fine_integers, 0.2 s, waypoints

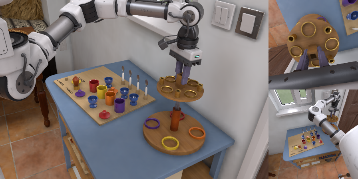R 732 -205 249, 0 0 -100, 26 97 0, 24. Base. Camera 96 -630 644, 59 62 -51, 73 -68 3
73161,-20532,24900,-4072,-31134,-35,2445,0,0,0

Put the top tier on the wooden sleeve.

73159,-20528,23900,-4072,-31151,13,1261,-5,22,1
